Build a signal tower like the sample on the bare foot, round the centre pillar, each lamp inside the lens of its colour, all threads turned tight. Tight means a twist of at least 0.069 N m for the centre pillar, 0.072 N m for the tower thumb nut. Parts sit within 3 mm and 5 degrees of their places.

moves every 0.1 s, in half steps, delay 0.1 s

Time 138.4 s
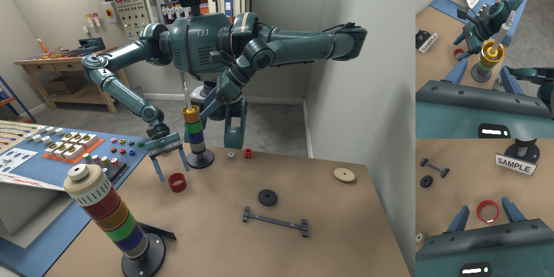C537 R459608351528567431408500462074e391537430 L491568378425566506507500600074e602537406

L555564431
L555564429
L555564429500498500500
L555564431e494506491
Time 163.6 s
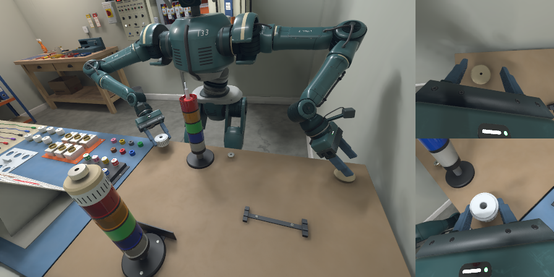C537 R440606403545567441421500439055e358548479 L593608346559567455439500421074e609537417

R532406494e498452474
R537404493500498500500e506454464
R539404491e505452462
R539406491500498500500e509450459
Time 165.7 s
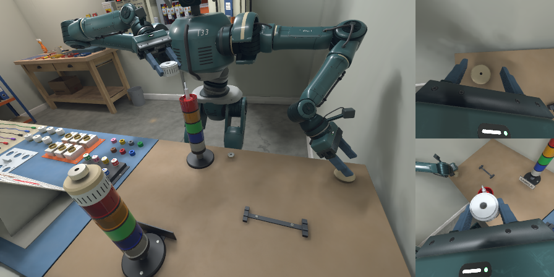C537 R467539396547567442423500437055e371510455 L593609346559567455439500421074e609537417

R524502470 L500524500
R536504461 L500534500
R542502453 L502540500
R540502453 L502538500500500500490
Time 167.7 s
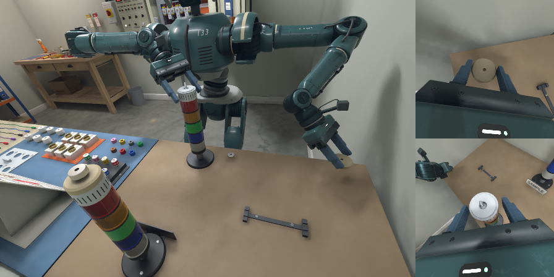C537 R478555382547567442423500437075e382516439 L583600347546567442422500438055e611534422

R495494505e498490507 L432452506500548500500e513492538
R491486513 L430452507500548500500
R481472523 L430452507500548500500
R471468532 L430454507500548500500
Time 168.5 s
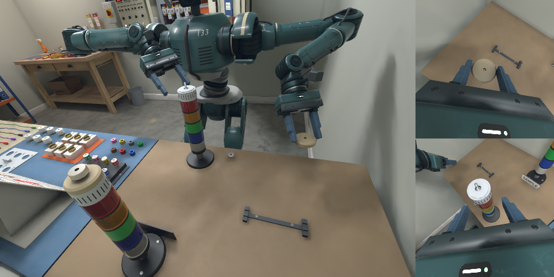C537 R467555391547567442423500437075e371518451 L553580350497567426400500504055e615530435

R461592501 L430456519498548500500
R462592503 L431456521500548500500
R459592502 L432456525500548500500e501504504
R461590501 L431458529500550500500
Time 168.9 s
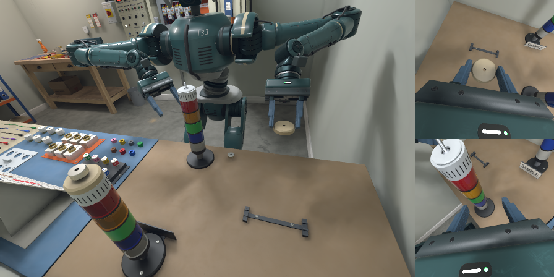C537 R458575391548567443423500436075e366530457 L538570355472567431408500538055e615530436

R467578502e485542524 L432458533500550500500
R472564503e489528521 L432458535500548500500
R480544501 L433460537500548502500
R487526499 L433460537500548502500
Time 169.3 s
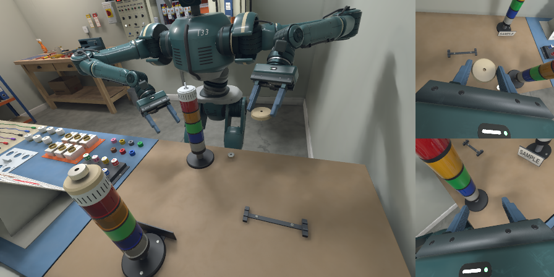C537 R452589392548567443423500436075e363537461 L524561363449567446427500569055e615531433

R496510499 L435460538500548500500
L436460540500548500500
R500500500 L436460540500550500500
L438460540500548500500
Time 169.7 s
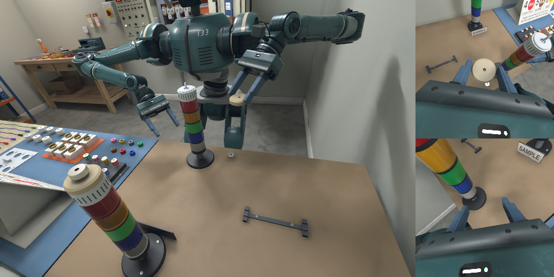C537 R452590392548567443423500436075e363538462 L510553371433567467456500590055e612532423

L438460540500548500500
L438460540500548500500
L439460539500546500500
L445464538502544500500e456494437
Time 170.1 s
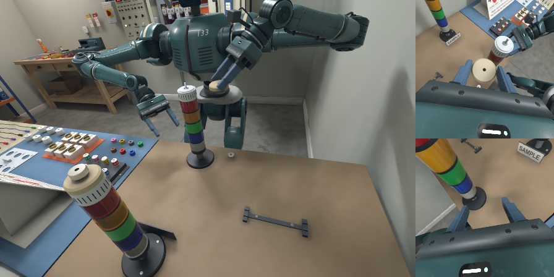C537 R452590392547567443423500436075e363538462 L497544380426567492490500599055e604533408

L459472528500534502500e464494451
L474482519500522502500e474496469
L488492509
hold
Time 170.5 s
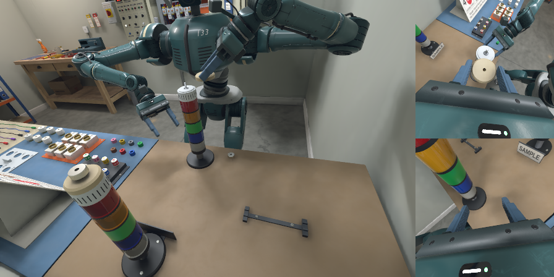C537 R452590392548567443423500436075e363538462 L491540384426567506508500600055e598532400

L500500500500500500500
hold
R500500500499500502470
R500496500498496507500 L492500500
R500490500495490515500 L482500500
R498480499491482529500 L464500503
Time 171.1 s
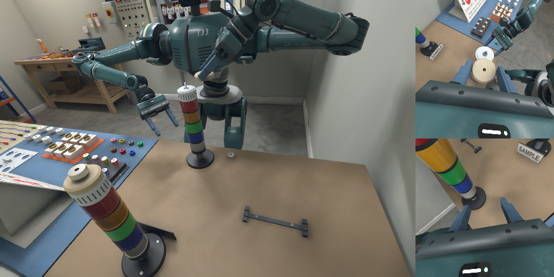C537 R452590392547567443424498435063e363538461 L490540384426567506508500600055e598532400

R500472500485472541500 L451502503
R498466500483466549500 L446502505
R498464500484462553500 L448502504
R498462500488460552500e531418476 L464504503
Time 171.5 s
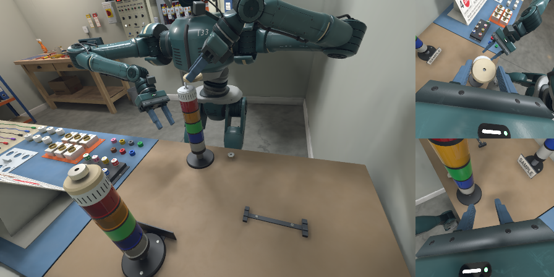C537 R451583392536575444445468423045e367523455 L479540385426567506508500600055e588532391

R500462500490458552500e534418479 L484508500
R500460500493454549500e534422488 L496512501
R500460500495452548500 L500514502
R500462500497450546500 L500518500
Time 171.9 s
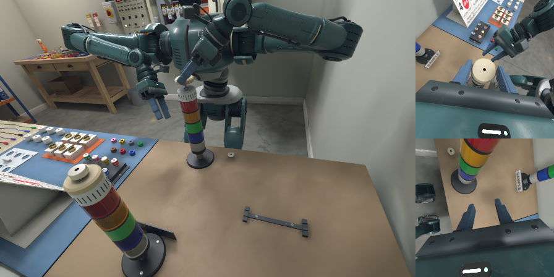C537 R451574392524582448488450414045e375507452 L476542385426567506508500600055e586533390

R500462502500448543500 L500522500
R500462502502446541500 L500522500
R500462502504444540500 L500520500500500500519
R500462502505442538500 L500512500
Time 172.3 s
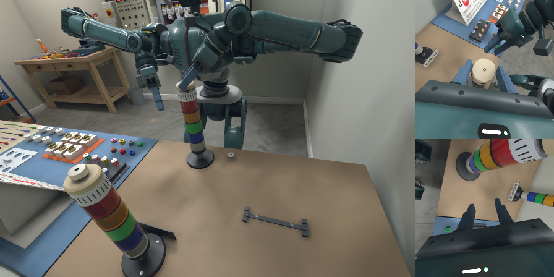C537 R451566392515589456536454419045e380498451 L475546385426567506508500600055e587534390

R500462502506442535500 L502504500
R500462502507440531500 L508494500
R500462502509438529500e517488492 L516484498
R500464502510438526500e517490492 L530470497
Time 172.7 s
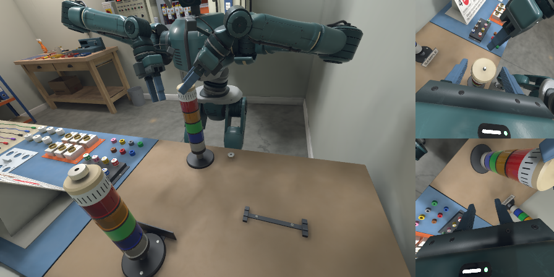C537 R451558392509594466577472442045e384495450 L477547385426567506508500600074e589534391

R500464502510436524500e518494488 L544466496500500500470e531486527
R500464502511436522500e515498486 L552494496500502500500
R502464501513436520500e517500484 L552530496500506500500
R502466501514434517500e516502482 L542566496500508500500
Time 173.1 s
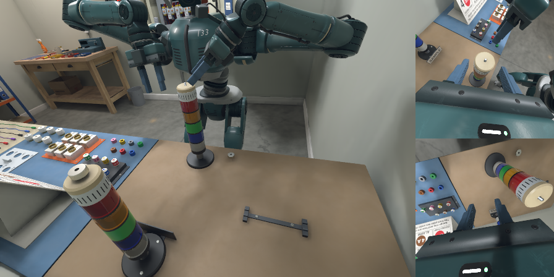C537 R451550393505597478598491482045e387495447 L486544384426567506509500600060e597534399

R500466502513434513500e516502482 L532588496500510498500
R501466504513434511500 L526600498500510498500
R501466504513434509500 L526600498500510500500
R502468501513438509500 L528600497500508500500
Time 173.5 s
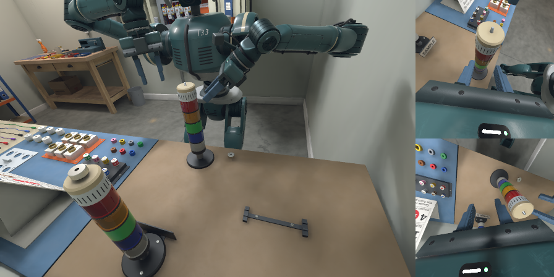C537 R451543393503599489597500524045e390495444 L492559384427567511515500599044e602536405

R500472502512444507500 L528600495500508498500
R500480502509458504500 L526598496500510498500
R500488500507472502500 L526598498500510500500
R500494500 L526598498500508500500
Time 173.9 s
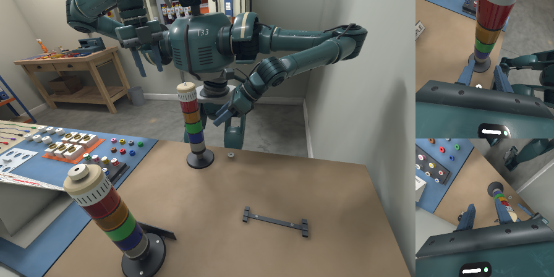C537 R452537394501600498580500560045e393496440 L498581383427567516522500598044e604539409

R500498500500496500500 L526596498500508498500
L522586497500508498500
R500500500500500500500 L518572498500506500500
R500500500 L512548499500504500500
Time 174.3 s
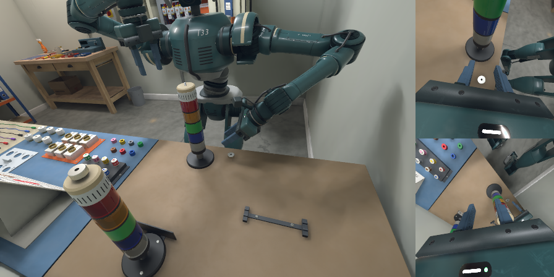C537 R452537394500600500576500565045e394496440 L503603382429567521528500596044e603543409

L508530500
L504514499
hold
hold
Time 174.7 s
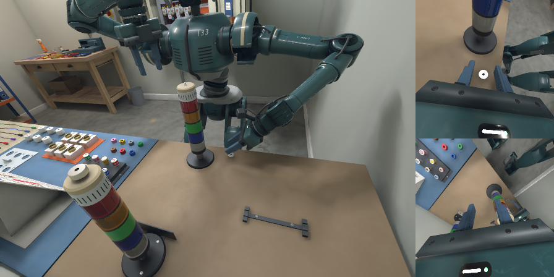C537 R452537394500600500576500565045e394496439 L505608382429567522530500595044e603544408

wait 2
L500504502
L501510504
L503522505500502500500
L503532505
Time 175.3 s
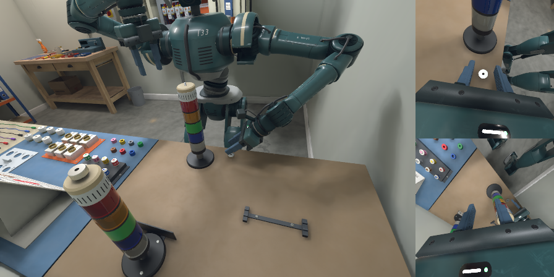C537 R452537394500600500576500565045e394496439 L505609383429567522530500596044e603545408

L501538504
L500538502500500500490
L500528500
L500518500
